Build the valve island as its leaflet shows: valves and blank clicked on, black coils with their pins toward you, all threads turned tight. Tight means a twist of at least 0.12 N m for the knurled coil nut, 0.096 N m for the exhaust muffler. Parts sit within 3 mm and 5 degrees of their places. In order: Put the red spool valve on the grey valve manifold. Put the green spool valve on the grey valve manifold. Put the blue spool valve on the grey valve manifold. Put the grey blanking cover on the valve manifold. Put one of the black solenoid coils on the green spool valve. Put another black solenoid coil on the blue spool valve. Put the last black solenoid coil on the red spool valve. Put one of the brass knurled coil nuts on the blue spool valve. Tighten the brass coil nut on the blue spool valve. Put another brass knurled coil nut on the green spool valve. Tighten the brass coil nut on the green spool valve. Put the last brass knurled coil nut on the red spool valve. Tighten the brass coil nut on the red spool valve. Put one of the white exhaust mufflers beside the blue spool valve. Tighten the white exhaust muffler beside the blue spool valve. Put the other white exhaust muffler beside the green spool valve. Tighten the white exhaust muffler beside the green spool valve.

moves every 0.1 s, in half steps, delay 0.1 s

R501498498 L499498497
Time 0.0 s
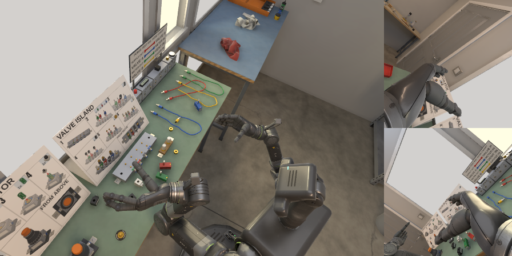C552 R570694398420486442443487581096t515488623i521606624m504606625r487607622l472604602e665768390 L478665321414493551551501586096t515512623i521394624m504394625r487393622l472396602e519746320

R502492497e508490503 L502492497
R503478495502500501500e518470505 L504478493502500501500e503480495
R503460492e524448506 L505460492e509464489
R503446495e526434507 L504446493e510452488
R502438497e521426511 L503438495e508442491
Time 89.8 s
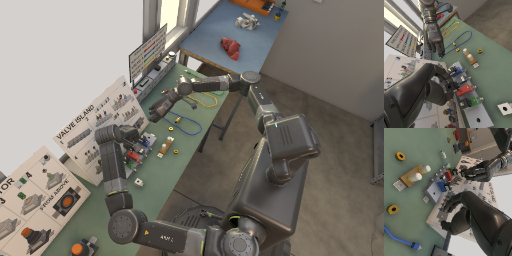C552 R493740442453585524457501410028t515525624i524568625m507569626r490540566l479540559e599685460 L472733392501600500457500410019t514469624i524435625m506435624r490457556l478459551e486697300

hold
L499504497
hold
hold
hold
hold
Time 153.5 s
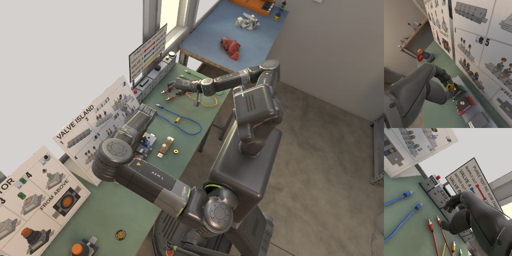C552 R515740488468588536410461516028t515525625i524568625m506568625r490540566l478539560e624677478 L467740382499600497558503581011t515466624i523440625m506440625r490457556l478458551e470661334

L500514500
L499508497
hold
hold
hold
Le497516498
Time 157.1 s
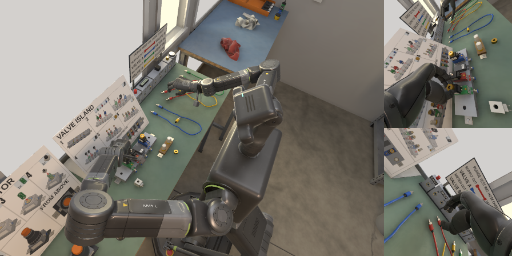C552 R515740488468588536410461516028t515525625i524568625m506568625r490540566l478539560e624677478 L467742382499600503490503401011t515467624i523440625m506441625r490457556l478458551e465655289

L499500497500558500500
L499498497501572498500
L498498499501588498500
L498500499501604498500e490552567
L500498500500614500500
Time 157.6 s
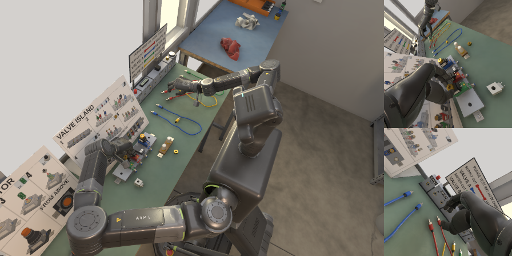C552 R515740488468588536410461516028t515525625i524568625m506568625r490540566l478539560e624677478 L466742382502600503437503422011t516467624i523440625m506441625r490457556l478458551e462675293

L500498500500618500500
L500498500500618500500e505512620
L500498500500618500500
L500498500501618503500e520494616
L500498500501616503500
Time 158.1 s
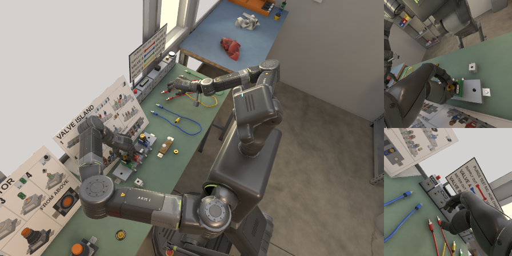C552 R515741488468588536409461516028t515525625i524568625m506568625r490540566l478539560e624677478 L466742382505600501401505512011t516467624i523440625m506441625r490457556l478458551e464678321

L500498500498618503500e528486592
L503498499498618503500t501484495i499509497m500507497
L501498498498604503500t500493498i499504499m500503499e521480556
L501498498499580502500t500501500i500499500m500499500
L499496497501536503500
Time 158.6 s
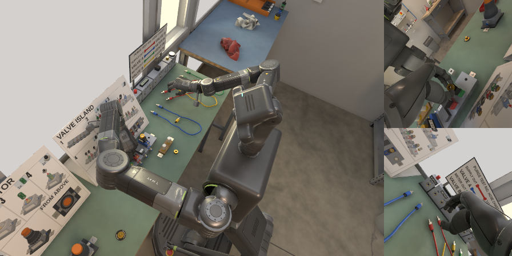C552 R515740488468588536410461516028t515525625i524568625m506568625r490540566l478539560e624677478 L467742383504600497451504587012t516467624i524439625m506440625r490457556l478458551e469675336

L499494497501492506500t499502500i500499500m500498500
L498494496501444506500t499502500i500498500m500498500
L498496496501408506500t499502500i499498500m500497500e486506460
L498498496501388506500i499498500
L499496497501382506500m500499500e476502427
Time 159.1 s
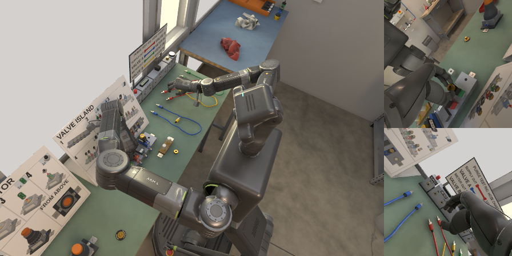C552 R515740488468588536409461516028t515525625i524568625m506568625r490540566l478539560e624677478 L466741382501600499425502566019t516471624i523436625m506437625r490457556l478458551e466676329

L500498496501382503500m500499500r500501502l500501501
L500496496502382501500i501500500m500499500r500503503l500501504e479496396
L500498496502382501500i501500500r500501505l500501503
L500498496502382501500t499501500m501499500r500501503l501501505e491488385
L500500496502382501500i500499500r500499505l500500503
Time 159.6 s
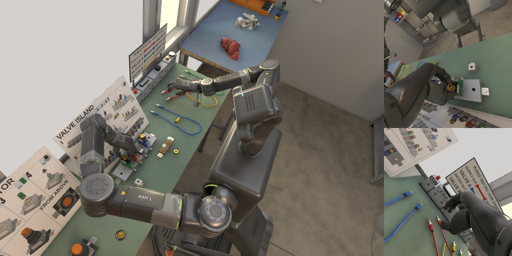C552 R515740488468588536410461516028t515525625i524568625m506568625r490540566l478539560e624677478 L466741382500600498404499471021t516471624i524435625m506435625r490459560l478460554e462676305

L500498496502382501500r500501505l500500503e505466401
L502496497503392499500l500500502
L504498498503406499500r500500502
L504498498502418501500r500500501e510432473
L503498499502434501500l501500501e512416503
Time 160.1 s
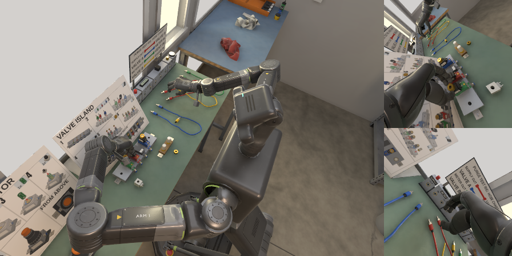C552 R515740488468588536410461516028t515525625i524568625m506568625r490540566l478539560e624677478 L466741382501600499471499404022t515472624i524434625m507435625r490459565l478460558e463665288

L501496498502448501500
L501498498502458501500l500501501
L502498497500460500500l500501501e515432531
L503500495501460498500e510462518
L502500497499458497500e497514491
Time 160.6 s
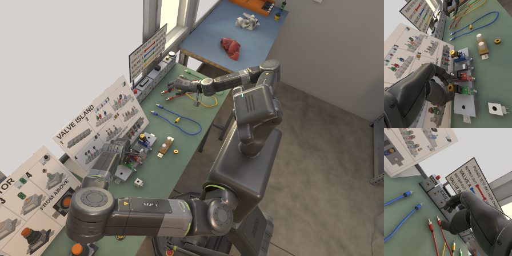C552 R515740488468588536410460516028t515525625i524568625m506568625r490540566l478539560e624677478 L467741382501600500510500401022t515472624i524434625m507435625r490460566l478461560e467648294

L501500498498444499500e483574467
L498498499500424500500e479594470
L496496500502408504500
L497496501501396503500
L499496502502386501500
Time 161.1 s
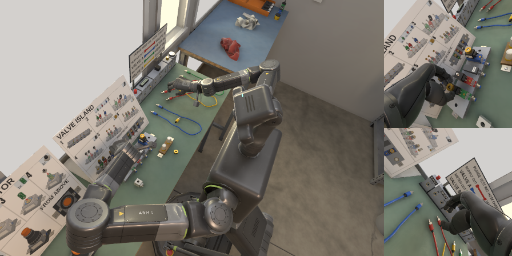C552 R515740488468588536409461516028t515525625i524568625m506568625r490540566l478539560e625678478 L467741382501600500569499428022t515472624i524434625m507435625r490460566l479461560e463664293

L502498501500382500500e495520604
L503500499499382502500e502512618
L500498500497382501500e509506618
L501502498497382501500
L501500498498382499500e517516595
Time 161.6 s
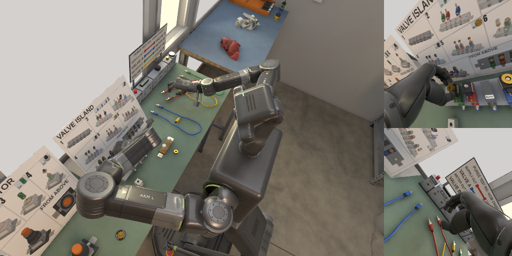C552 R515741488468588536409461516028t515525625i524568625m506568625r490540566l478539560e624677478 L467741382500600502599500511022t515472624i524434625m507435625r490460566l479461560e463668317

L502500497498390499500e520504580
L501500498498408499500
L501502498497434501500e513504542
L501502498498464499500
L501498498500488500500
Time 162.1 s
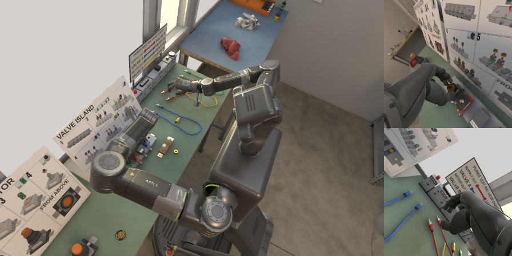C552 R515741488468588536409461516028t515525625i524568625m506568625r490540566l478539560e624678478 L467741382499600500563500577022t515472624i524434625m507435625r490460566l479461560e467670330

hold
hold
L499500497500508500500t500499500i500502500m500502500
L499502497498518499500t500495500i500505500m500505500
L499500497498532499500i500505500e498484489
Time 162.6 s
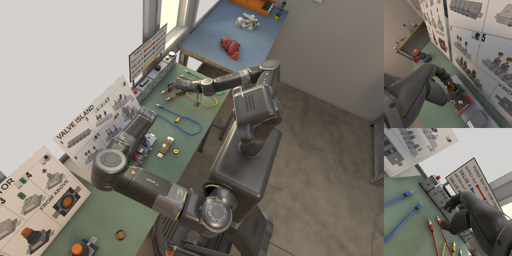C552 R515740488468588536410461516028t515525625i524568625m506568625r490540566l478539560e625678478 L467741382500600500564500577021t515471624i524435626m507436625r490460566l479461560e467670330

L501498498500548500500t500496500i500505500m500504500
L501498498502574501500t500497499i500502499m500502499
L500498496502598501500t501490497i499506498m499505498r500500498l500499498e488468445
L500498496500612500500t502482494i498509497m499509496r500500497l501500497
L499498497500614500500t502480493i498510497m499509496l501500497e487468413
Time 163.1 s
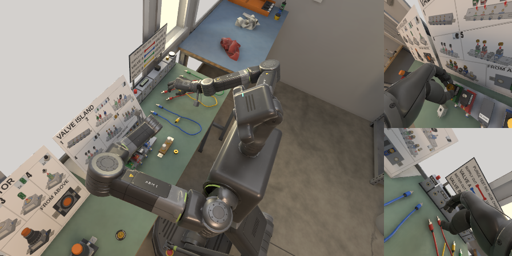C552 R515740488468588536410460516028t515525625i524568625m506568625r490540566l478539560e624677478 L467742382500600500596500527013t516467624i524439625m506440625r490460565l478461559e464663319

L499498497500614500500t501480493i498510497m500510496r500500497l501499497
L499498497501616498500r500500497l501500497e495480397
L499498497501616498500l500500498
L499498497501612498500r500500497l500500498e508478414
L501498498501606498500
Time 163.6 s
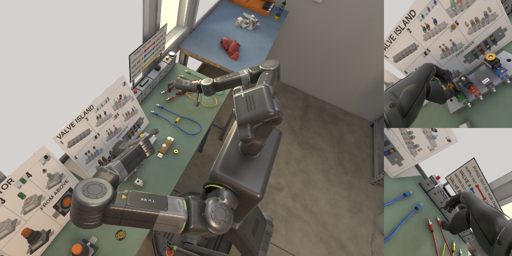C552 R515740488468588536410460516028t515525625i524568625m506568625r490540566l478539560e624677478 L467742382500600499575499434011t516466624i523440625m506440625r490460560l479461555e464658296

L502500497501596498500i498511496r500499497l500499498e515450476
L502498497501580498500
L501498498503556499500
L501498498501536498500t501481493r499499499l500499499
L499498497500528500500e510470525
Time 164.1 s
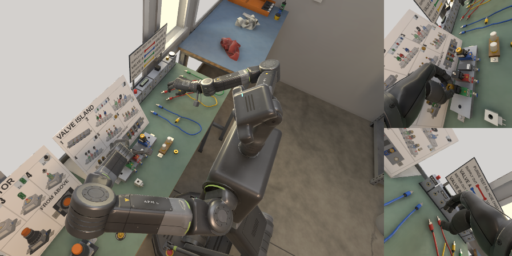C552 R515740488468588536409461516028t515525625i524568625m506568625r490540566l478539560e624677478 L467742382500600500516500401011t515466624i523440625m506440625r490459557l479459552e468644297

L498498499500526500500
L499498497500526500500i499510496r500499499l500499499
L501498498500526500500t501483494i499509497m500509496
L501498498500528500500t500487496i499507498m500507497r500499499
L501498498500532500500i498506498e486572467
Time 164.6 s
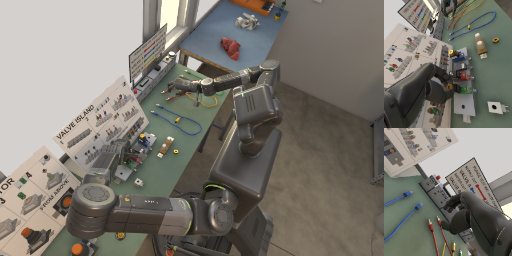C552 R515740488468588536409461516028t515525625i524568625m506568625r490540566l478539560e624677478 L467742382500600500491500400011t515467624i524441625m506440625r490458556l478458551e465653292

L499498497500546500500
L499498497500564500500
L499498497501576498500
L498498499501592498500t501484494i499508497m500508496e491554544
L498498499500606500500t502482494i499509497m500509496
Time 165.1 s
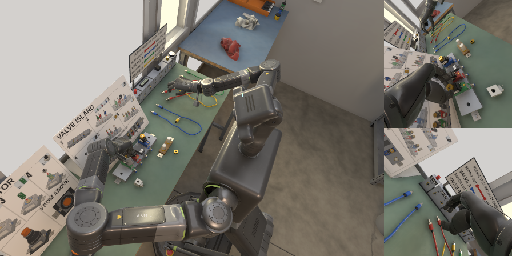C552 R515740488468588536410461516028t515525625i524568625m506568625r490540566l478539560e625677478 L466742382500600499446500416012t514467624i524440625m506440625r490457556l478458551e462672292

L500498500502616501500t502480493i498510497m500511495
L500498500500616500500m499511495e502518604
L501498498500616500500
L501496498499618502500t501481493i498510496m499510495e514500614
L501498498499618502500
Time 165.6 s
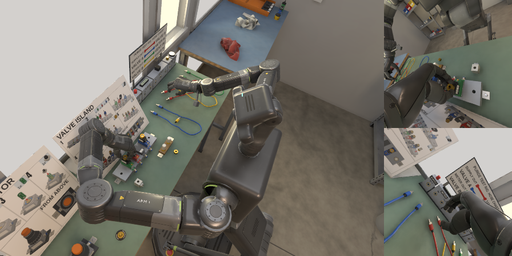C552 R515740488468588536409461516028t515525625i524568625m506568625r490540566l478539560e624677478 L466742382501600500400501497011t515466624i524440626m506440625r490457556l478458551e463677317

L501496498499616502500e524490592
L501496498501616503500
L501496498500612504500t500485495i498507498m500507497e521482564
L501496498500596504500t500495498i499503499m500502499
L501496498498572503500t500501500i500499500m500499500
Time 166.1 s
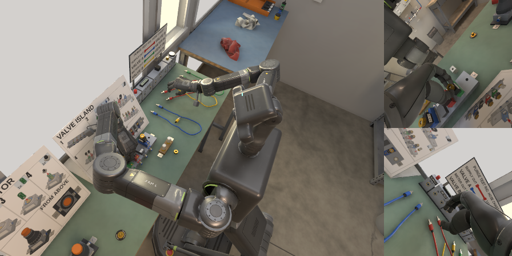C552 R515740488468588536409461516028t515525625i524568625m506568625r490540566l478539560e624677478 L467742382501600500442500581011t515467624i524440625m506441625r490457556l478458551e468675333

L499494497499528502500m500498500e506488513
L499494497499482502500t499501500i500499500m500498500
L497494498501436503500t499502500i500498500m500497500
L498498496501402503500t499503500i500497500m500497500e485514464
L498498496499386502500t500502500i500498499
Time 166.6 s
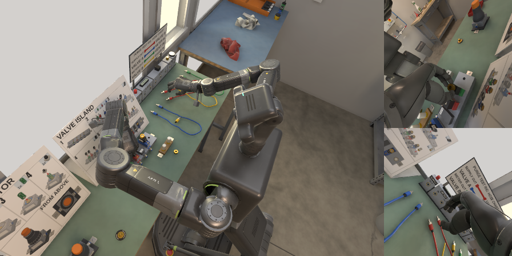C552 R515740488468588536410461516028t515525625i524568625m506568625r490540566l478539560e624677478 L467741382500600500430500571019t515470624i524436626m506437625r490457556l478458551e467675331

L499498497500382500500r500501501l500501501e477508428
L500498496502382501500i500499500m500499500r500503503l501502504
L499498494502382501500r500502506l500501503e479498396
L500498496502382501500t500501500l501502505
L500498496500382500500r500500503l500500503e494484389
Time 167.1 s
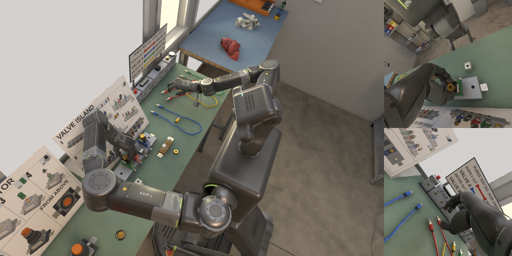C552 R515740488468588536410460516028t515525625i524568625m506568625r490540566l478539560e624677478 L466741382499600499403499477021t515471624i524435625m506435625r490460561l478460555e462676309

L502498497503382499500r500500502l500500503
L502498497503384499500r500500502l500500502e506462402
L502498497503396499500r500500502
L502496497502408501500r500500502
L502498497502422501500r500500502l501500501
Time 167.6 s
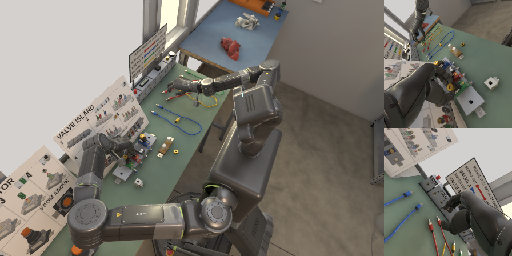C552 R515740488468588536410461516028t515525625i524568625m506568625r490540566l478539560e624677478 L466741382501600499454499411022t515472624i524435625m506435625r490460564l478460558e463667289

L503498499502438501500r500500502e512424500
L503498499502454501500e513420525
L501498498500462500500l500501501
L500498496500464500500
L500498496500464500500e515444531
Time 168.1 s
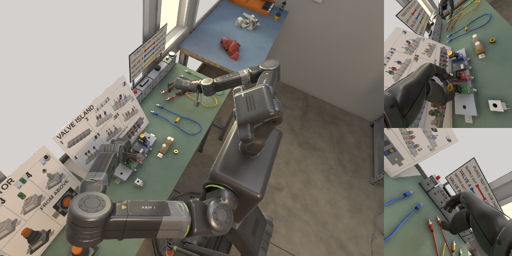C552 R515740488468588536410461516028t515525625i524568625m506568625r490540566l478539560e624677478 L466741382500600500499500400022t515472624i524435625m506435625r490460566l479461559e466648294

L502498497500464500500
L504500498499452497500e485558464
Re503502499 L501500498500430500500e476604453
L497498498502412501500
L496494500501398503500
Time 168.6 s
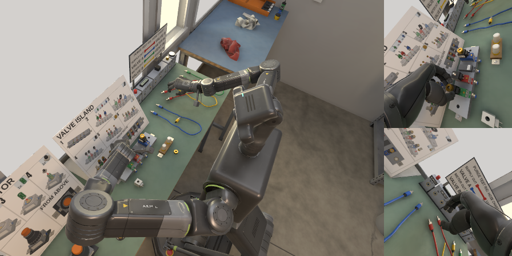C552 R515740488468588536409461516028t515525625i524568625m506568625r490540566l478539560e625678478 L467741382501600499550499413022t515472624i524435625m506434625r490460566l479461560e464660290

L499496502502388501500
L501498503501382503500e490524596
L501500503499382502500
L502500501497382501500e506508616
L501500498498382499500e513510609
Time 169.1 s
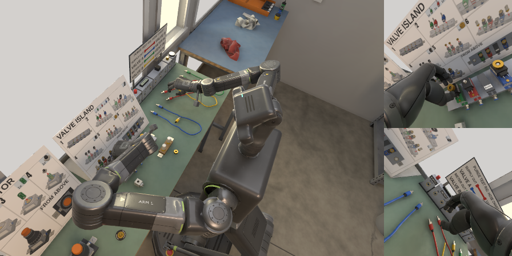C552 R515740488468588536410460516028t515525625i524568625m506568625r490540566l478539560e625678478 L467741382500600501600500494022t515472624i524435625m506435625r490460566l479461560e462667311

L501498498498382499500
L501500498498386499500e517532580
L503502499497402501500e516516563
L503502499497426501500e517496551
L501502498498456499500
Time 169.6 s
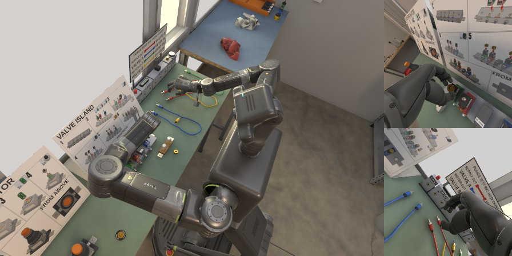C552 R515741488468588536409461516028t515525625i524568625m506568625r490540566l478539560e624677478 L467742382499600500568500573022t515472624i524435625m506435625r490460566l479461560e466671329

L499498497
hold
hold
hold
L503498499500508500500t500495500i500505500m500505500
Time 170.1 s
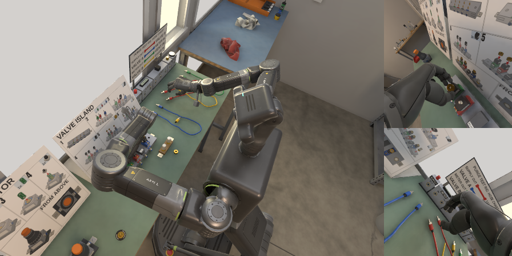C552 R515740488468588536410461516028t515525625i524568625m506568625r490540566l478539560e624677478 L467742382500600500562500578022t515472624i524435625m506435625r490460566l479461560e467671330

L503498499502516501500
L501498498502530501500i499505500
L501498498500546500500t500500499i499502500m500501500
L501498498500574500500t500492497i499505498m500503498r500500499l500500499e491472466
L501498498500600500500t501485495i499509497m500507497r500500497l501500497
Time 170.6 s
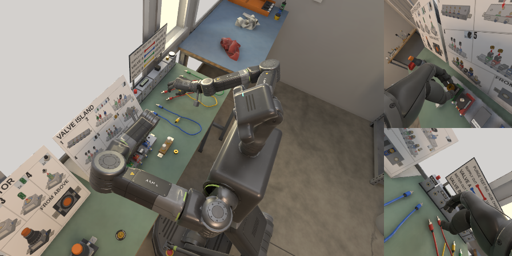C552 R515740488468588536410461516028t515525625i524568625m506568625r490540566l478539560e624677478 L467742382500600500580500560015t515468624i524438626m506438625r490460566l479461560e466667326

L500498496500612500500t502481494i498511496m500509496e485464424
L500498496501614498500m500509496r500500497l501499497
L499498497501616498500m500510496r500500497l501499497e490474401
L499498497500616500500t501482494
L501498498502616501500m500509496r500500497l500500498e502480401
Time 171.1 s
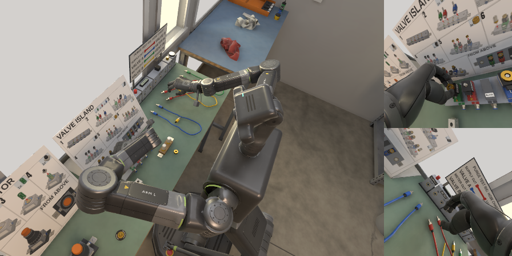C552 R515740488468588536409461516028t515525625i524568625m506568625r490540566l478539560e625678478 L467742382501600500595499468011t516466624i524440625m506440625r490460562l479460555e463661304

L501498498503614499500r500500497l500500498
L501498498501604498500e511468438
L501500498501594498500r500499498l500499498
L503500499501580498500
L503498499501560498500
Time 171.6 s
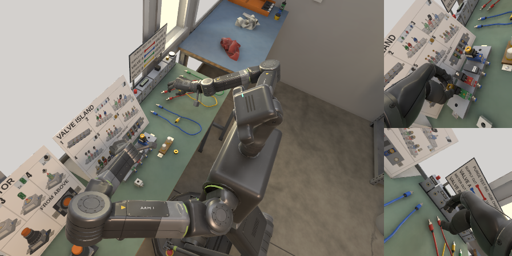C552 R515740488468588536410461516028t515525625i524568625m506568625r490540566l478539560e624677478 L467742382501600499534499406011t516466624i524440625m506439625r490460558l479460552e465652292

L501498498502544501500r500499499l500499499
L500498500502534501500e505482518
L500498500502532501500
L500498500500534500500t501482493r499499499
L500498500500534500500e482580458
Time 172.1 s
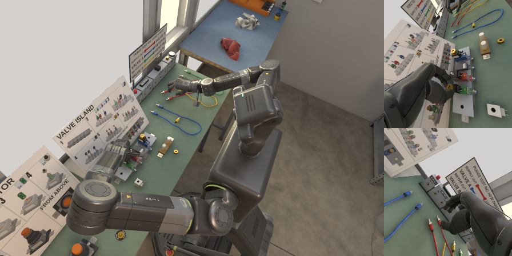C552 R515740488468588536410461516028t515525625i524568625m506568625r490540566l478539560e624677478 L467742382500600500499500400011t516466624i524440625m506440625r490459557l478458551e466651293

L500498500500542500500
L500498500500558500500
L501498498501572498500
L500498500501584498500e490566527
L500498500500600500500
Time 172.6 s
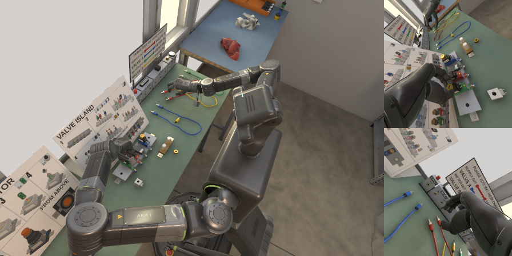C552 R515740488468588536409461516028t515525625i524568625m506568625r490540566l478539560e625677478 L466742382500600499447499415011t516466624i524440625m506440625r490458556l478458551e462670291

L500498500500610500500e492536586
L502498501498614499500
L502498501498618499500e505516610
L503498499500616500500
L503498499500618500500e518502605
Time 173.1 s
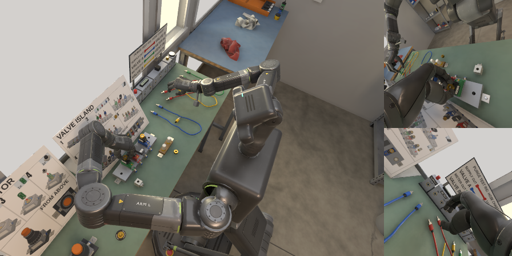C552 R515741488468588536409461516028t515525625i524568625m506568625r490540566l478539560e624677478 L466742382500600500400500495011t516466624i524440625m506440625r490458556l478458551e462677314

L503498499499618502500
L503498499499618502500e525488590
L503498499499616502500t499481493i499509497r500499499
L501498498498608503500t499489497i499505499m500504499r500499500
L501498498498588503500t500499500i500501500m500501500r500501500e514484538
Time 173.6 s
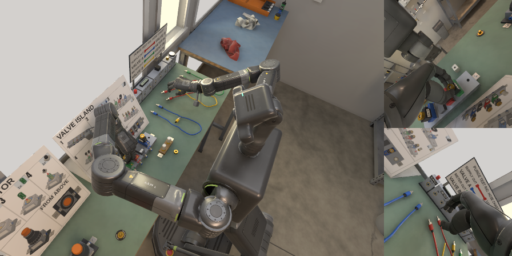C552 R515740488468588536410461516028t515525625i524568625m506568625r490540566l478539560e624677478 L466742383500600501434500575011t517466624i524440625m506440625r490458556l478458551e468675332

L502496497499556502500t500501500i499499500m500499500r500501500
L502496497499510502500t499502500i499499500m500498500
L499494497499462502500t499502500i499498500m500497500
L498496496499420502500t499502500e491512477
L498498496500394500500i500499499
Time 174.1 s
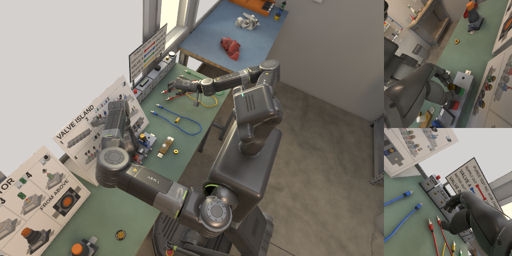C552 R515740488468588536410461516028t515525625i524568625m506568625r490540566l478539560e624677478 L467741383500600500438500578018t517469624i523436626m506437625r490459556l478458551e467675332

L498498496500384500500e480512439
L499498494500382500500m500499500r500500501
L500498496500382500500r500500502l500501501e478504409
L500498496500382500500t499501500i500499500m500498500l501502503
L500496496502382501500r500501505l501502505e488488390
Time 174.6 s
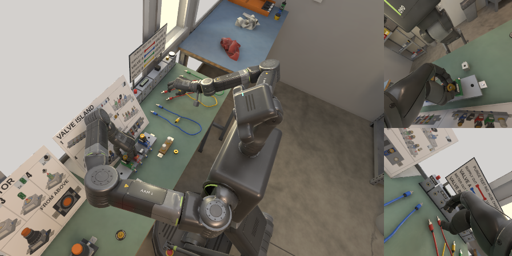C552 R515740488468588536409461516028t515525625i524568625m506568625r490540566l478539560e624677478 L466742382500600499401499489020t516470624i524435625m506436625r490459558l478459552e462677313

L500496496502382501500
L500498496503382499500t499501500r500500504l500500503e502474394
L502498497503388499500r500499503l500500503
L502496497503402499500r500500502l500500502e510450437
L504496498502414501500r500500502l500500502
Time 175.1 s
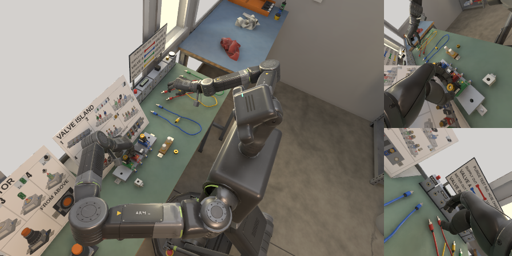C552 R515740488468588536409461516028t515525625i524568625m506568625r490540566l478539560e625677478 L466742382501600498446499416022t515471624i524435625m506435625r490459563l479461558e463669290

L504498498502428501500e514422490
L503498499502444501500r500500502e512418510
L501498498502456501500
L499498497500460500500r500501501
L500498496500462500500e514444533
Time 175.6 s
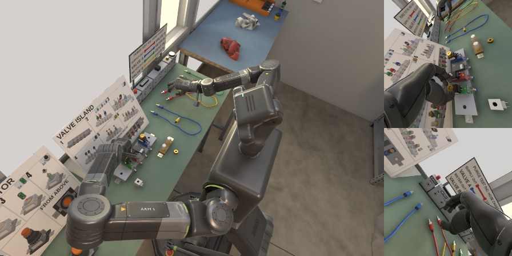C552 R515740488468588536410461516028t515525625i524568625m506568625r490540566l478539560e624677478 L467742382500600500496500400022t515472624i524435625m506435625r490459566l478461559e466650293

L502498497501464498500
L504500498499456497500e491536477
L501500498498436499500e479590458
Re503504499 L497498498499416502500e479600474
L494496498502402504500
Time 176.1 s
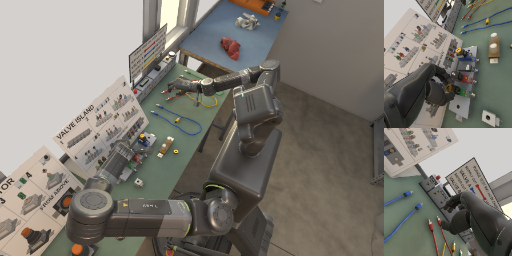C552 R515740488468588536409461516028t515525625i524568625m506568625r490540566l478539560e625678478 L468742382502600499538498408022t515472624i524435625m506434625r490460566l478461559e464660289

L497494501503390502500e487538556
L501498503502384501500
L502498504499382502500e496518612
L502500501497380501500e504512619
L501500498497380501500e512510615
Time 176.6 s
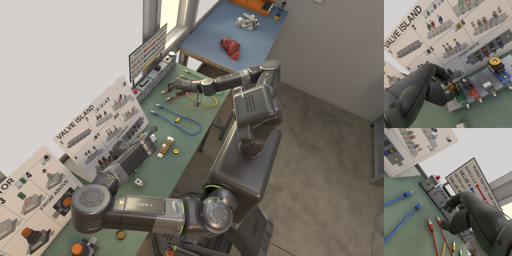C552 R515740488468588536410460516028t515525625i524568625m506568625r490540566l478539560e624677478 L467741382501600501598500478022t515472624i524435625m506434625r490460566l478461559e462667310

L501502498498382499500e516518601
L501500498498384499500e519508589
L503500499498396499500e520504575
L503500499497416501500
L501502498498448499500e512502534
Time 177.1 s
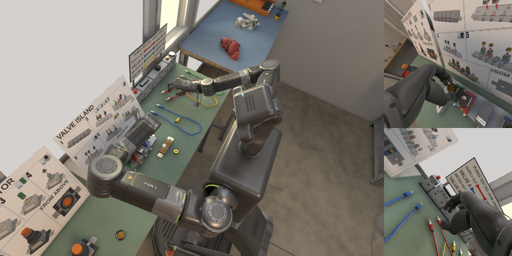C552 R515740488468588536410460516028t515525625i524568625m506568625r490540566l478539560e624677478 L467741383500600501570500572022t515472624i524435625m506434625r490460566l478461559e466670329

L499502497500478500500
L499498497
L502498497500500500500
hold
L501498498500502500500t500497500i500502500m500504500
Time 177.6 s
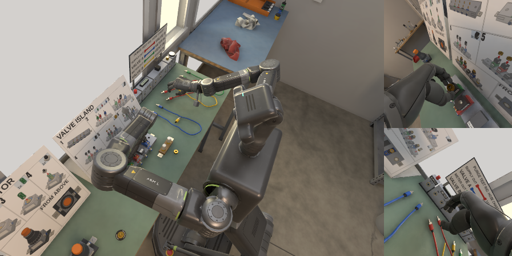C552 R515740488468588536410461516028t515525625i524568625m506568625r490540566l478539560e624677478 L467742382500600500562500578022t515472624i524435625m506434625r490460566l478461559e467670330

L500498500500508500500t500496500i500504500m500505500
L500498500500518500500
L499498497499532497500t500497500i500504500m500501500
L501498498501552498500i500499500
L501498498500580500500t501493498i499503499m500504498r500500499l501500499e491472463
